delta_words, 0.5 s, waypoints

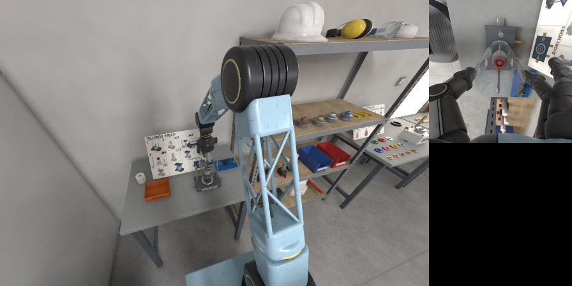R -48 642 663, 0 100 1, -28 -1 96, 84, tips 0 -58 176, 30 96 176, 0 49 178, -30 101 173. Camera 1656, 0 61 79, 100 0 0

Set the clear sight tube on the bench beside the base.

R right 16 up 92 near 15 ccw 1 close 14t500520499i500499500m500470495r500494503
